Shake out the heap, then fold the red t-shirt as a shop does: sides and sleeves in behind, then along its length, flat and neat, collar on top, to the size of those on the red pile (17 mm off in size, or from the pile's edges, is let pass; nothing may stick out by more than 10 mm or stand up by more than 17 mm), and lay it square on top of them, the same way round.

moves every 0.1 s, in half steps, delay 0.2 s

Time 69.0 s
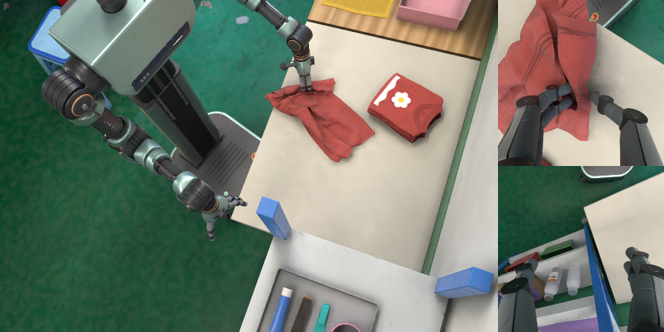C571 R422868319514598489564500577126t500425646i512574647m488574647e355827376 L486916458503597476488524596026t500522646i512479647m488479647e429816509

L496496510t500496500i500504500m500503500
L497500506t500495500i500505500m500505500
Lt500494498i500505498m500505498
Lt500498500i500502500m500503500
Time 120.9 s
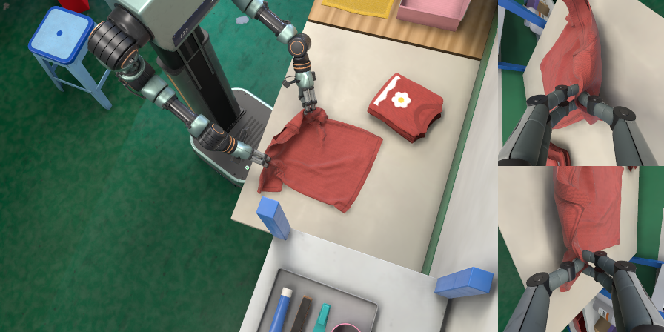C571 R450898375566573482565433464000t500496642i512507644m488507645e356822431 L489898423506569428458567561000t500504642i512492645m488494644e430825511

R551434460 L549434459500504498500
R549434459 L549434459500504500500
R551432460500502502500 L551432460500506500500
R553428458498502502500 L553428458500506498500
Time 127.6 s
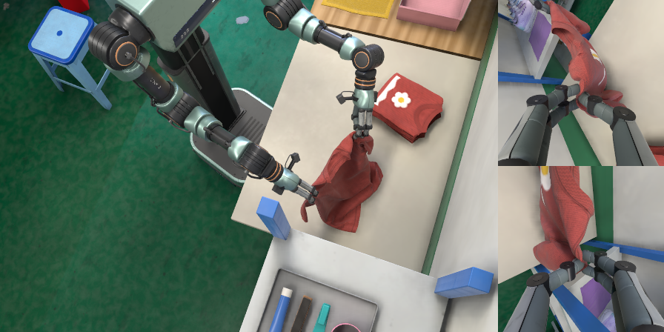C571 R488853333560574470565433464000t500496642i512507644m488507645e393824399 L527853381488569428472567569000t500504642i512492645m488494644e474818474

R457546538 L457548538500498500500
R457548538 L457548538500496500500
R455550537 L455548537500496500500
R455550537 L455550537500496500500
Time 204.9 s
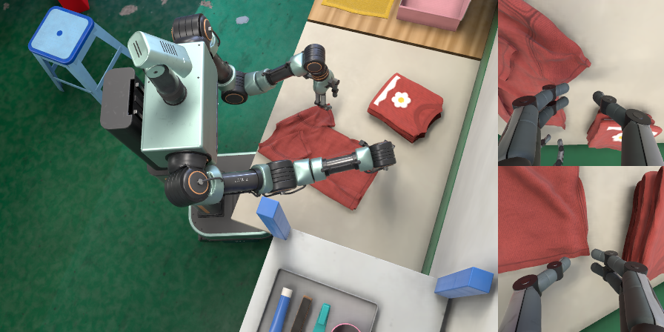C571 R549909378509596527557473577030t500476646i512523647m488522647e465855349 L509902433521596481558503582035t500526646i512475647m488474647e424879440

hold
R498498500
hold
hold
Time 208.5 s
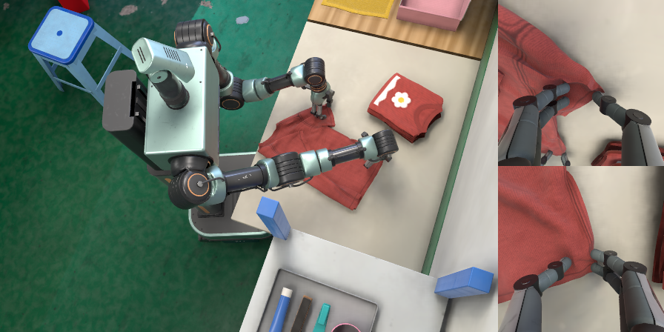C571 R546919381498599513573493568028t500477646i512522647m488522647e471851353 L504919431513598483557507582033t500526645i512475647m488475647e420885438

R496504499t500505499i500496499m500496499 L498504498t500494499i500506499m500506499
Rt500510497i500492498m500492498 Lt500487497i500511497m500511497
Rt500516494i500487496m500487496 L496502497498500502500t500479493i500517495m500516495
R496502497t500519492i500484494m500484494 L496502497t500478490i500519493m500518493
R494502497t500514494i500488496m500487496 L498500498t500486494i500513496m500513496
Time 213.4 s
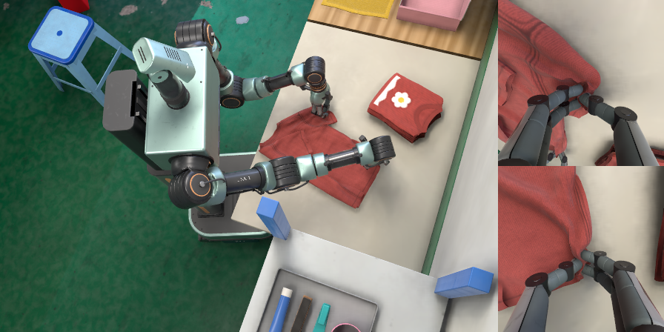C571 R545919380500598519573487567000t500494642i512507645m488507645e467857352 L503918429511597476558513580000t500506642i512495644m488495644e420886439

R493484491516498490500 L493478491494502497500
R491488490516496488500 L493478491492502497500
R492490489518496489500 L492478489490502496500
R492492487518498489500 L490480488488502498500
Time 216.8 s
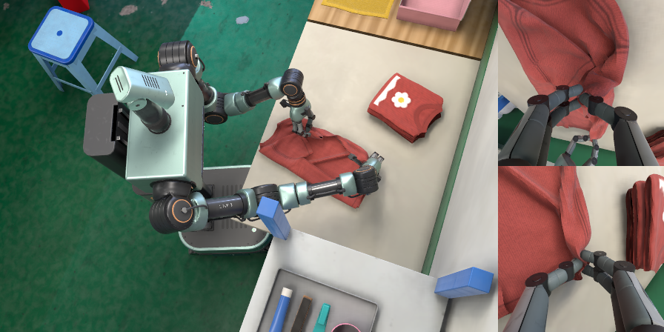C571 R542914375518585549563451561000t500494642i512507645m488507645e453860332 L486907405515591461561523576000t500506642i512495644m488495644e404886424

R511496518 B493491500
R508498515 B494492500
R506496513 B495493500
R505498509 B496495500
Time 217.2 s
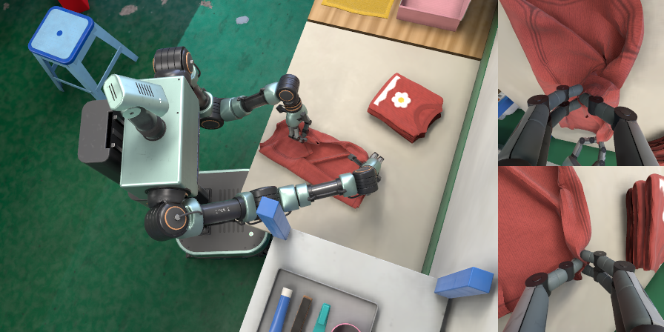C571 R542914374518585549563451561000t500494642i512507645m488507645e453855328 L483907400515591461561523576000t500506642i512495644m488495644e401886420

R503498507 B497496500
R499498504
hold
R498498500
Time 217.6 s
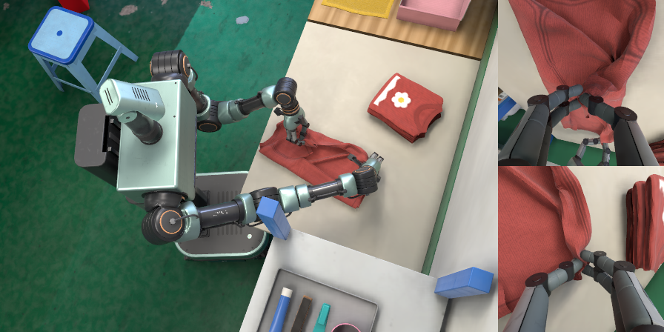C571 R541914374518585549563451561000t500494642i512507645m488507645e454851326 L481907398515591461561523576000t500506642i512495644m488495644e399886417

hold
hold
hold
hold
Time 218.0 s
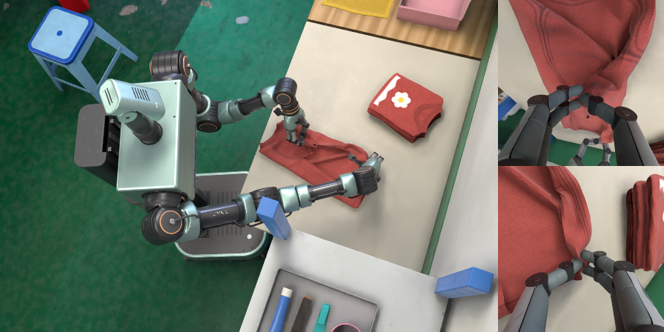C571 R542914375518585549563451561000t500494642i512507645m488507645e454851326 L481907398515591461561523576000t500506642i512495644m488495644e399886417

hold
R496496497 L498498498
R495496493 L497500495
R492496489498498498500 L495500491500500502500
R488496484498496498500 L494502489499502504500
R487498482498494498500 L494504487499502506500
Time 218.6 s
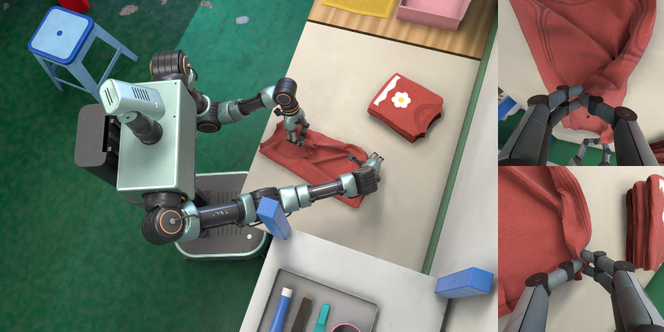C571 R541914374518585549563451561000t500494642i512507645m488507645e454851326 L481907397515591461561523576000t500506642i512495644m488495644e399886417

R487498480498494498500 L494506487499502506500
R488498484498496498500 L494506487497502506500
R488500484496496499500 L492508487497502506500
R488502486496496499500 L492510489
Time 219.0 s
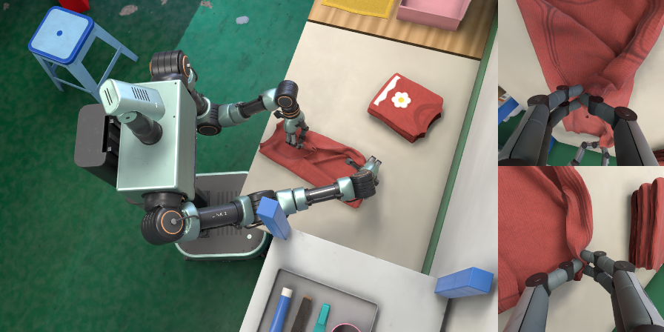C571 R539914370518585549560451564000t500494642i512507645m488507645e451856325 L480909395511591460561525575000t500506642i512495644m488495644e400886414

R490504486496496499500 L494512489499502504500
R492506489496496499500 L493510491499502506500
R493506491 L495508493
R493506495498498500500 L497506495498500502500
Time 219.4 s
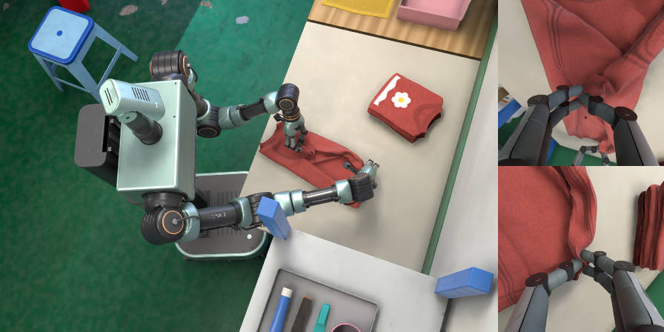C571 R537914367517587547557452567000t500494642i512507645m488507645e449858325 L478911392507591459561529574000t500506642i512495644m488495644e399886412

R494502497 L497504495498500502500
hold
hold
hold
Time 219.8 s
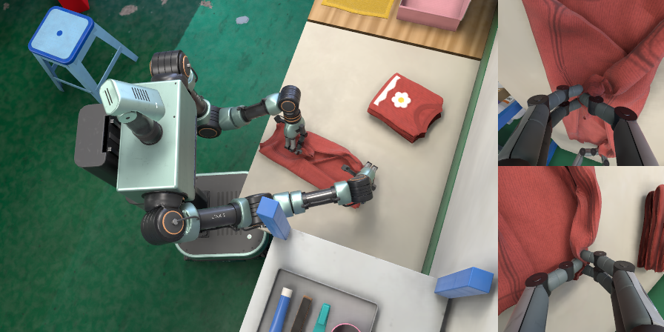C571 R536916366517587546556453568000t500494642i512507645m488507645e448859324 L478913391505590457561531573000t500506642i512495644m488495644e400885412

hold
hold
hold
hold
L498500500
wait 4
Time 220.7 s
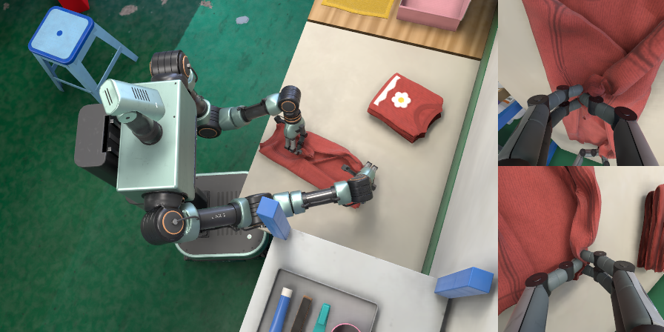C571 R537916366517587546556453568000t500494642i512507645m488507645e448859324 L478913391505590457561531573000t500506642i512495644m488495644e400885412

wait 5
R496498497
R497498495498500498500 L496498501
R497498493 L491496503498500500500
R495498491 L489496504496500497500
R494498489 L487498508494502497500
R494498487498500498500 L485498508492502497500
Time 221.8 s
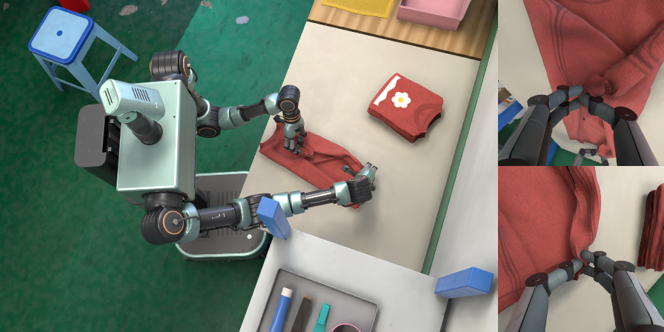C571 R536916365518587545556453569000t500494642i512507645m488507645e448860324 L477913392505590456561532573000t500506642i512495644m488495644e399886412

R496498487 L485498508492502497500
R496500487498500498500 L487498508494500497500
R496498487 L487498506494500497500
R496498489498500498500 L489498504
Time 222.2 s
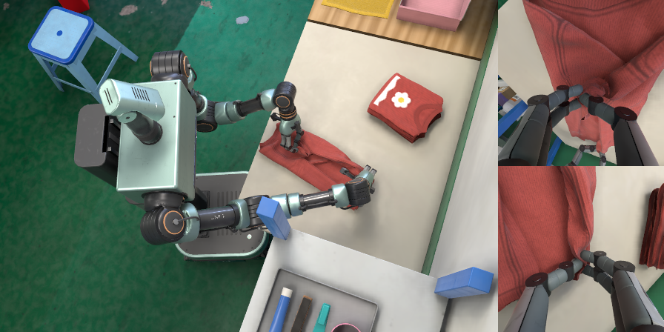C571 R536916363519588544555453569000t500494642i512507645m488507645e446862324 L474913393506588452563534570000t500506642i512495644m488495644e395887418

R497498493 L491498505496502497500
R496498497
hold
R498498498 L498498500
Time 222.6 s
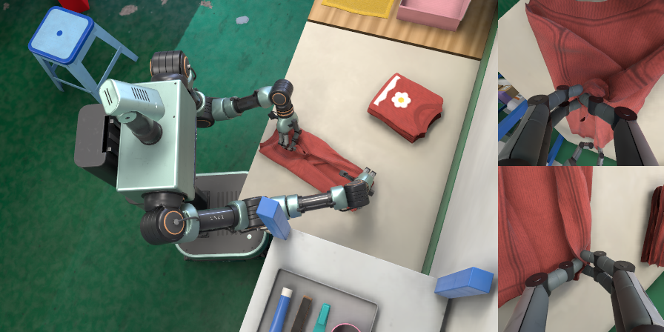C571 R535916361520588544555453569000t500494642i512507645m488507645e445863323 L472912394508586449564535569000t500506642i512495644m488495644e393887422

hold
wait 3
R498496502
R500494502
R503492505 L500498502502498498500
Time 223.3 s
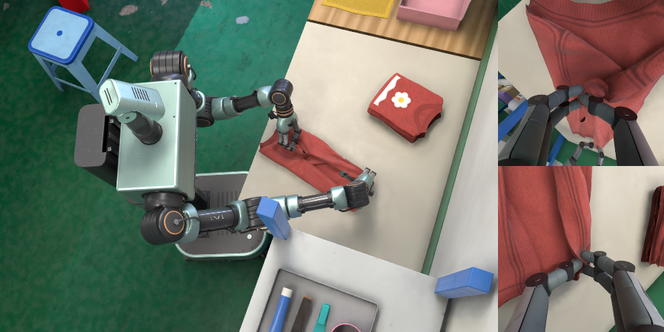C571 R535916361520588544555453569000t500494642i512507645m488507645e445863323 L472912394508586449564535569000t500506642i512495644m488495644e392887423

R505490509 L502498502
R506490511502500502500 L502496502
R506490511 L503496505502500498500
R508492511 L503498505
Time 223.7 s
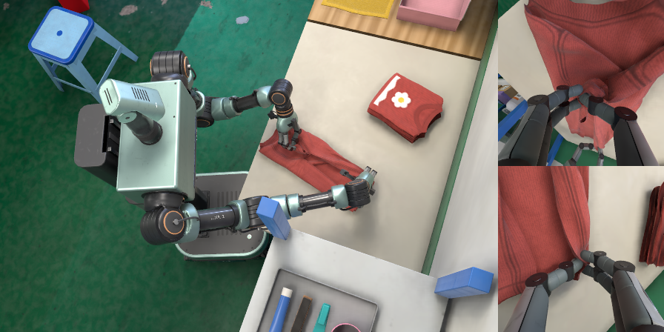C571 R536915362520588544555453569000t500494642i512507645m488507645e446862323 L473912395508586450563534570000t500506642i512495644m488495644e392887423

R508496513502500500500 L504498503502498498500
R508498513502500502500 L501496504502498498500
R508498513502500502500 L501496504
R506498513502500502500 L501498504502500498500
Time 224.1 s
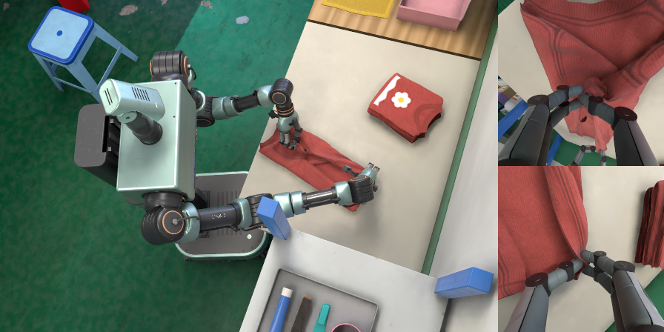C571 R538914365518588545555453569000t500494642i512507645m488507645e449858324 L474912396509587451563532570000t500506642i512495644m488495644e393887423

R506500513504500503500 L502498502
R505498509 L502496500
R501498504
hold
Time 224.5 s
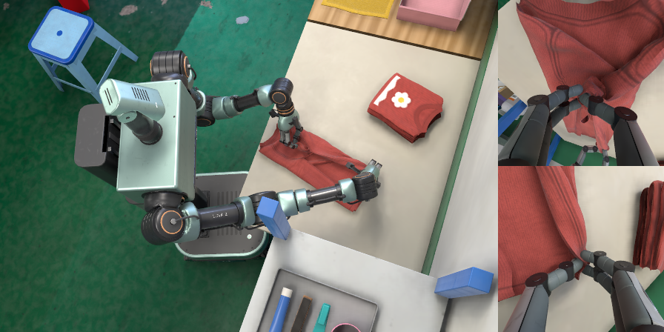C571 R540914368516587546556453568000t500494642i512507645m488507645e453853324 L474912397510587453563531571000t500506642i512495644m488495644e393887423

L498498502
hold
hold
hold
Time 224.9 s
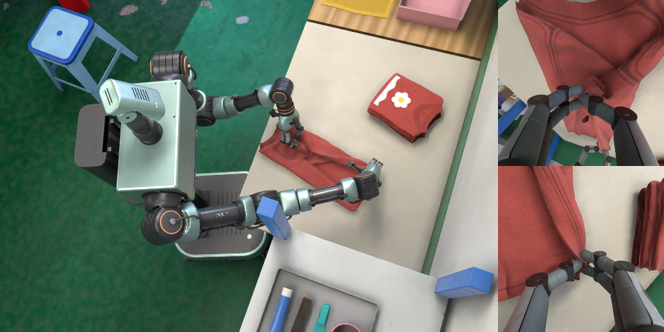C571 R541914369516587546556453568000t500494642i512507645m488507645e454852324 L475912397510587453563531571000t500506642i512495644m488495644e393887424

R496498497500500502500
L498500498
R498500500498500500500 L498500498502498500500
R498502502496500499500 L498502498
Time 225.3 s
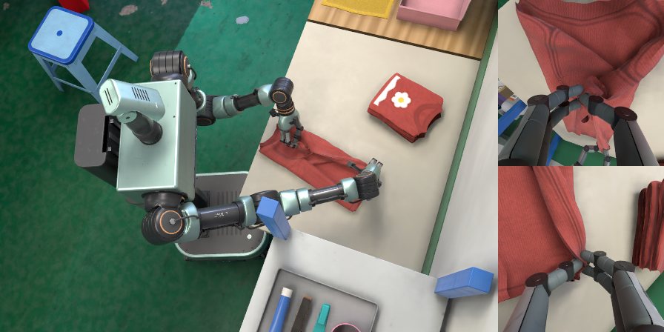C571 R541915368516587546557454568000t500494642i512507645m488507645e454852324 L475912397510587453563531571000t500506642i512495644m488495644e393887424

R498502502494500499500 L498504498502500502500
R498504502494498499500t500515492i500487494m500487494 L498506500t500486493i500511496m500511495
R496504501494498501500t500512494i500490496m500490496 L498504500502500502500t500489495i500509497m500508496
R496500499494500501500t500511495i500491496m500491496 L496502499502500502500t500490496i500508498m500507497
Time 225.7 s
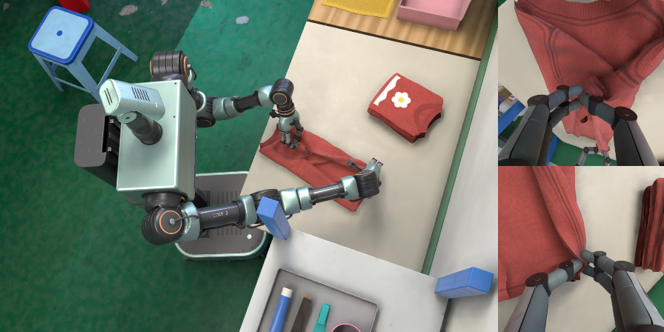C571 R541916369516589544557456570000t500494642i512507645m488507645e455851325 L475913397510588454563531572000t500506642i512495644m488495644e393887422

Rt500506498i500495498m500495498 L496498497t500495498i500503499m500503499
R494496497498500500500t500497501i500502500m500502500 L497496495500502502500t500504501i500496501m500496501
R493496495t500492503i500506502m500506502 L497496495t500509503i500492502m500492502
R493498495t500489503i500508502m500509502 Lt500511503i500489502m500489502
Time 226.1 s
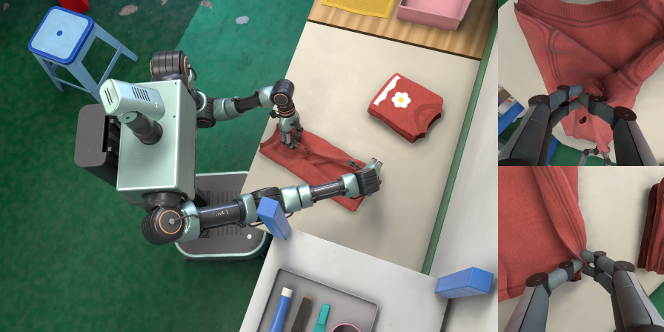C571 R541916369515590541557459571000t500494643i512507645m488507645e456849326 L474913397509589454562531572000t500506643i512495645m488494645e394887422

R495498495t500491502i500508501 L496498497
R495498495t500494500m500506500 L494496497t500506500i500494500m500494500
R495498495498500502500t500497500m500503500 Li500497500
R495498495 L498498498t500502500
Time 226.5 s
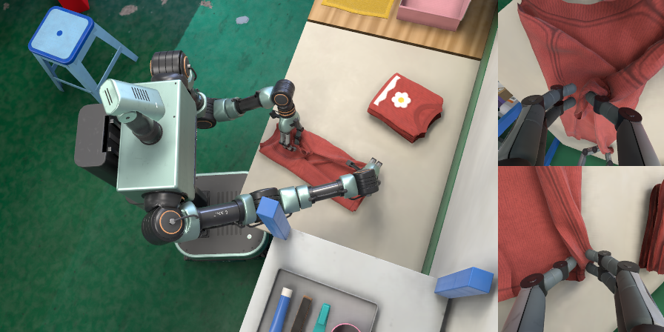C571 R540916368515590540557459571014t500484646i512515647m488515647e454851326 L474913396508589454563532571015t500516646i512484647m488484647e394887421

Lm500499500
L498498500498500500500
L498498500
L498498500500500500500
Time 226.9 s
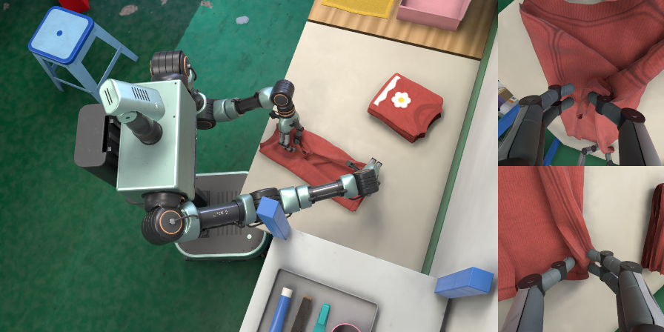C571 R539916367514591539557460572018t500482645i512517646m488517647e454851326 L474913396508588454563532571019t500519645i512483646m488482646e394887420

hold
hold
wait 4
R496496499 L498500500500500502500
R496492497502500498500 L496500501
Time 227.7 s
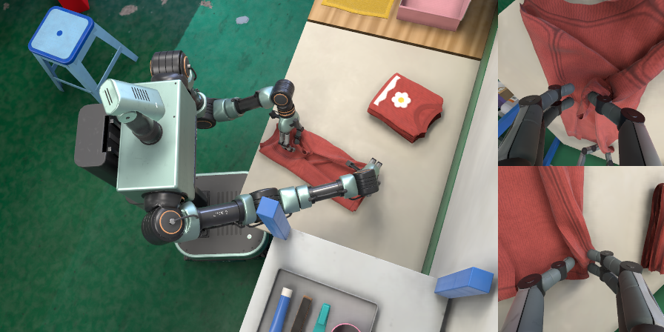C571 R539916367514591539557460572018t500482645i512517646m488517647e454851326 L474913396508588454562532571019t500519646i512483646m488482646e394887421

R496488497 L493502503501500504500
R493484495 L491504503503502509500
R493482495502500500500 L489504502500502510500
R493480493504500501500t500499500i500501500m500501500 L488502500499502508500
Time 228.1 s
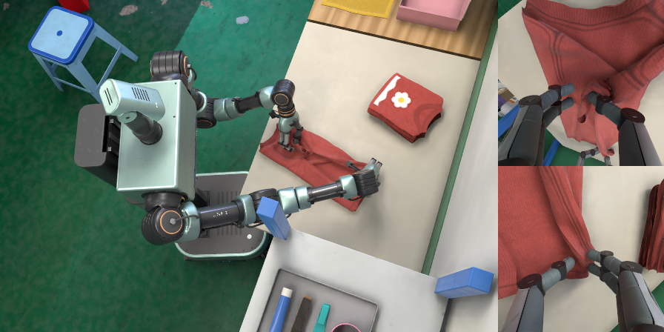C571 R539915367515590540557459571018t500482645i512517646m488517647e453852326 L473913396505589454562533571019t500519646i512483646m488482646e394887421

R493480493 L484500497495502505500
R493480495504500499500 L483498491492502501500
R493480495 L482498485490502498500
R491482492i500501500 L481498481490502500500
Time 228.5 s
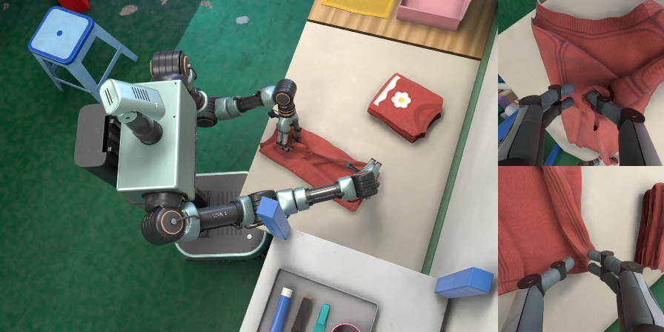C571 R538911366515590542557458571019t500481646i512518646m488518647e452855325 L470914396500588452561538569019t500519646i512483646m488482646e395887422

R493484493 L481496479490502500500
R493484495 L482498477490504500500
R493484495 L482498477492504501500
R493484495t500499500m500501500 L482498477491504503500
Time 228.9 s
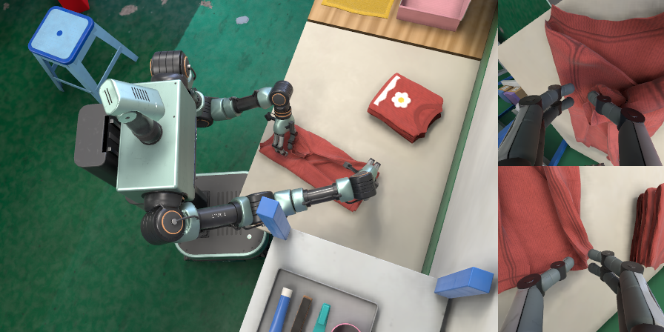C571 R537908365515589543557457570020t500481646i512518647m488518647e450857325 L467914392499584446562543565019t500519646i512483646m488482646e391887422

R491484494 L482498477491504505500
R491484494 L480498476491504507500
R491486494 L481496479491504507500
R493486495t500499500i500501500m500501500 L485496481491504505500
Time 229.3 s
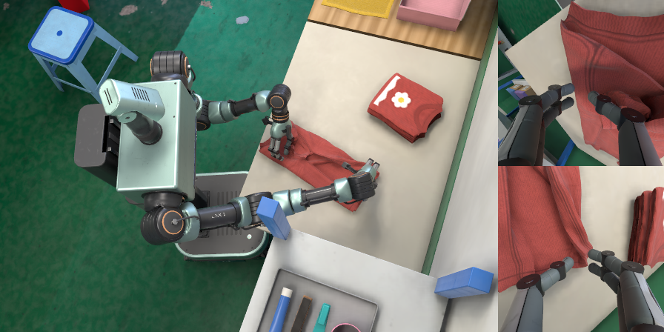C571 R536905364515589543557457570021t500480646i512519647m488519647e449858325 L463914387495580441563549561019t500519646i512483646m488482646e389887420

R490486496 L490494484491504503500
R490486496 L494490489490502498500
R490488496 L495482495489502494500
R490488496 L496474497489502490500
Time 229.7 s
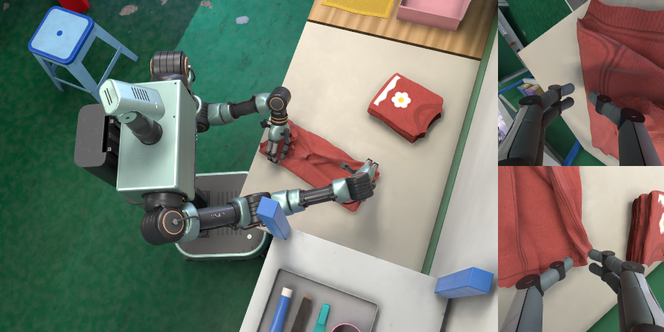C571 R534902363515589543557457570023t500480646i512519647m488519647e447860325 L460913383491576436563555555019t500519646i512483646m488482646e388887418

R490488496 L498470498491502490500
R492490497 L496470497491500492500
R494494497 L498476498493500495500
R494496497 L498484500497500495500
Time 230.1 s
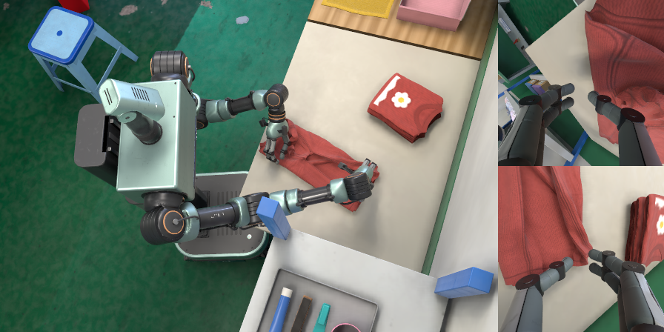C571 R533900362515589543556457570023t500479646i512519647m488520647e446861326 L460907383494572430567554551019t500519646i512483646m488482646e387887421

L500492500498500498500
hold
hold
hold
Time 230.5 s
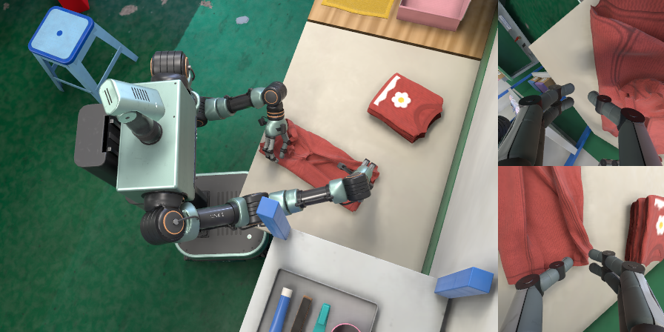C571 R532900362515589543557457570023t500479646i512519647m488520647e446861326 L460905382496570428568554549019t500519646i512483646m488482646e386887423

L502498502
L507498509504498499500
L516498517507496497500
L522498524511496498500
L527498531512496498500
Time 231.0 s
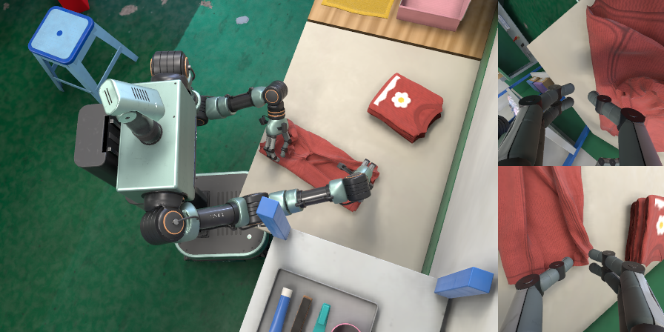C571 R532900362515589543557457570023t500479646i512519647m488520647e446861326 L461905384497571430568553551019t500519646i512483646m488482646e387887424

L531498533515494496500
L531498535515492496500
L527498533515492496500
L523500532517494497500
